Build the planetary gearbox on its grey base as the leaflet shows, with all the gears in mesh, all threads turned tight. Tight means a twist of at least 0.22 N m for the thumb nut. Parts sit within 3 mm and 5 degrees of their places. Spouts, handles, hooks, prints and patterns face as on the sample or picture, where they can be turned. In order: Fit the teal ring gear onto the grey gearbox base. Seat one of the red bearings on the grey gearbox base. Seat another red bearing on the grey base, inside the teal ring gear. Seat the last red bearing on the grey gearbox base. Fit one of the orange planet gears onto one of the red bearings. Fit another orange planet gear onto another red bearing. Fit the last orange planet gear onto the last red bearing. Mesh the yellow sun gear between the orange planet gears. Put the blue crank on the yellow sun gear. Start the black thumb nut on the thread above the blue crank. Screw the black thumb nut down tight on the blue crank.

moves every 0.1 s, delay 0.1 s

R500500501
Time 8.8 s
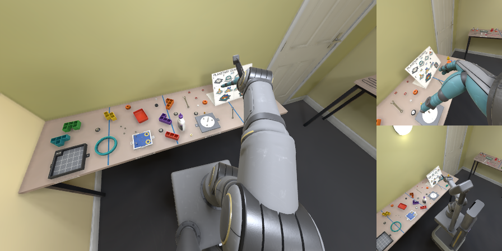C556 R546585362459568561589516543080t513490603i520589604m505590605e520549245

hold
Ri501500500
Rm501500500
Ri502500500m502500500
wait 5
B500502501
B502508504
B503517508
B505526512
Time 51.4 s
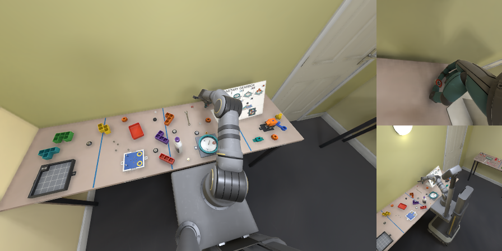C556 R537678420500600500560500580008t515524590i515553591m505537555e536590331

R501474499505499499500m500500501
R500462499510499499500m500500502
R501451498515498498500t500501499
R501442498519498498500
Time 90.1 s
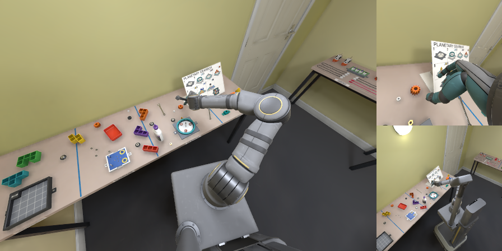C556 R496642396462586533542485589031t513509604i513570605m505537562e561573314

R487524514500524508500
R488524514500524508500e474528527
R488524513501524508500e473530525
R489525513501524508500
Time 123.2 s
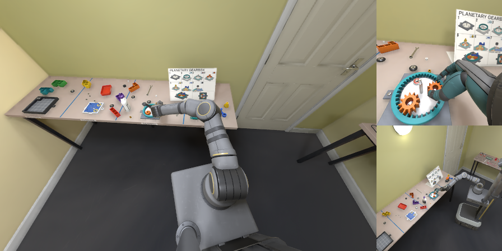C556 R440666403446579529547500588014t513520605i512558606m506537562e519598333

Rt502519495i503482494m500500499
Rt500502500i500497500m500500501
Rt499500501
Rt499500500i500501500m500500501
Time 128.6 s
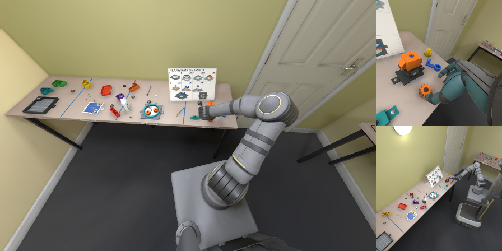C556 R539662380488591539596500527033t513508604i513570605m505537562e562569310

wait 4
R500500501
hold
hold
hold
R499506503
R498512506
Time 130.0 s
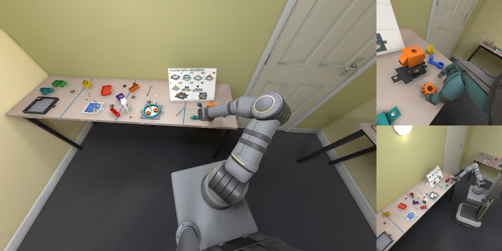C556 R538669383489591539596500527033t513508604i513570605m505537562e561576316

R499515503
hold
hold
hold
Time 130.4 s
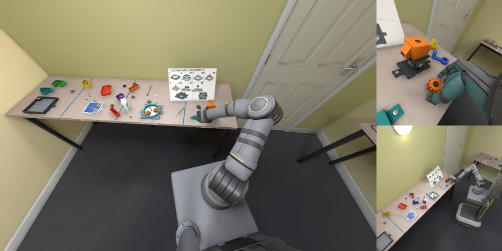C556 R537674384489592539596500526033t513508604i513570605m505537562e561579318

hold
Rt500506500i500495500
hold
Ri500495500
Rt500504500i500495500
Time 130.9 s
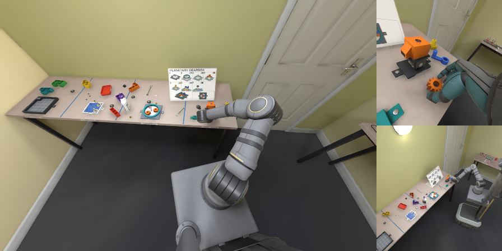C556 R537674384489592539596500526026t513513604i513566605m505537562e561579318

Rt500504500i500495500
Ri500495500
Rt499503500i500495500
Rt500501500i501498500
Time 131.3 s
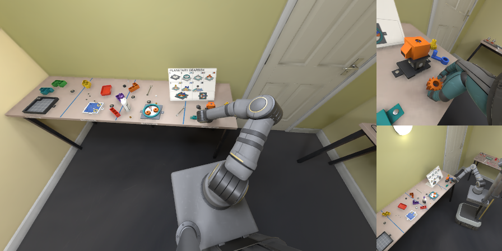C556 R537674384489592539596500526020t513516604i512561605m505537562e561579318

Rt500505500i501495499m500500499
Rt501510499i501491498m500500497
Rt501511498i501490498
Rt501512498i501489498m500500497
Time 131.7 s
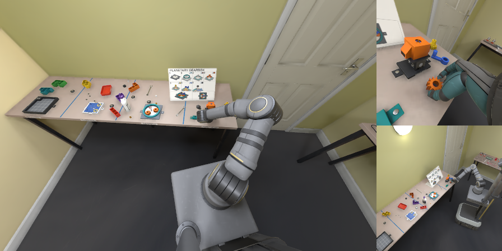C556 R537674384489592539596500526018t513517604i513560605m505537560e561579318

Rm500500497
hold
Rm500500497
Rt500506499i500493499
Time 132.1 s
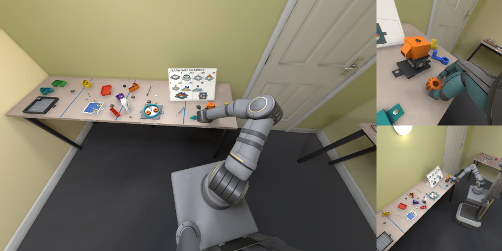C556 R537674384489592539596500526017t513518604i513559605m505537557e561579318

R500499500t500503499i500496499m500500498
R499496500t500504499
R498492500
R493486500501499500500m500500501
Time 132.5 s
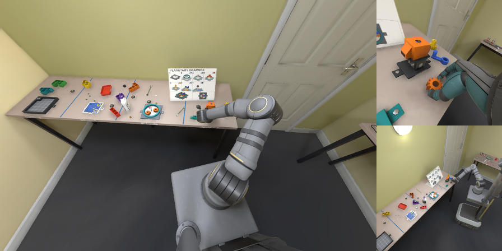C556 R537673384489592539596500526018t513517604i512559605m506537555e561578318

R487481500502498500500
R473477500503496500500i501495499
R459474500504494501500i501494499e487490501
R447474500505492501500t501506499e482493505
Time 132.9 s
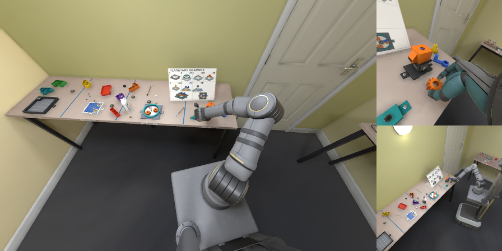C556 R530666384487590541595500530018t513517604i513559605m505537556e558575317

R439476500506491502500m500500499e479495508
R435479500507491502500e475498511
R433481500507491502500i501494499e472501513
R432483500507491503500t500507499e470504514
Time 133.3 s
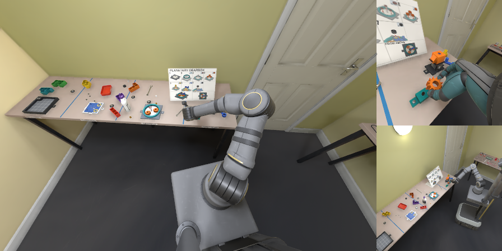C556 R510659384482587546592499539018t513517604i513559605m506537555e551574320

R431485500506491503500t500505499i501495499e468506514
R431486500506491503500e466508514
R431488500506490503500m500500501e465510513
R435490500506491503500e465510511
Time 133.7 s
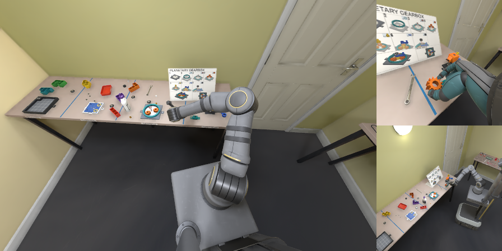C556 R490654384475584549588499547018t513517604i513559605m506537555e543575324

R440491500506492503500e466511509
R451493499505493502500e472509507
R464495499504495502500
R480497500
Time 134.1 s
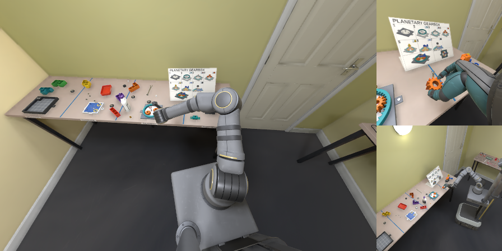C556 R469651385468579552583497555018t513517604i513559605m505537556e530579328

R491499500
hold
hold
hold
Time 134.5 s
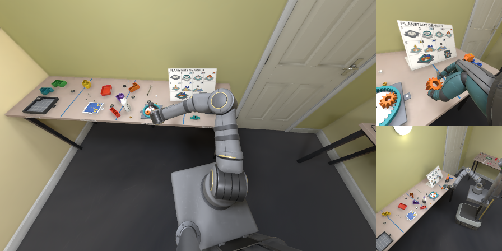C556 R467651385467579552583497556018t513517604i513559605m505537556e529580328

B501500500
B509503500
B523507500
B538512500
B547514500
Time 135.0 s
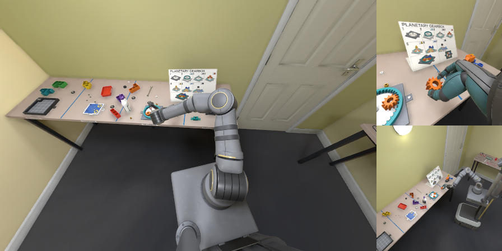C555 R467651385467578553583497556018t513517604i513559605m505537556e528580329

B548515499
B542513499
B531510500
B515505500
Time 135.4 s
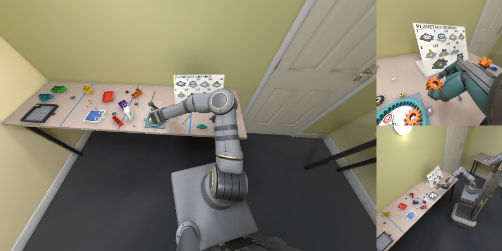C556 R467652384467579552583498556018t513517604i513559605m505537556e529580328

hold
hold
hold
hold
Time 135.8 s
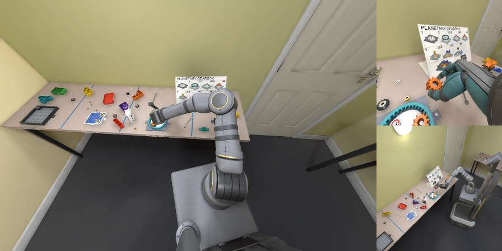C556 R467651385467579552583497556018t513517604i513559605m505537556e529580328

hold
hold
R493501500498499499500
R484503501497498498500
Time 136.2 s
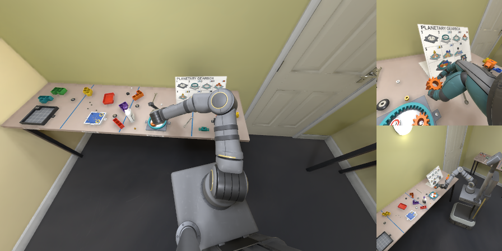C556 R467651385467579552583498556018t513517604i513559605m505537556e529580328

R469508501493495496500
R457512501491493494500
R449518501489492493500
R449522501489492492500t501506499i500495499
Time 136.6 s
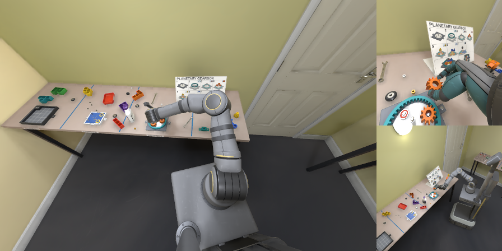C556 R457654385469584544580498560018t513517604i513559605m505537556e519585329

R460523501491493493500t501507499i500494499m500500499
R474521500493494495500t501508499i500493499m500500498
R488514500t501509499i501492499
Rt500509498i501491498m500501498
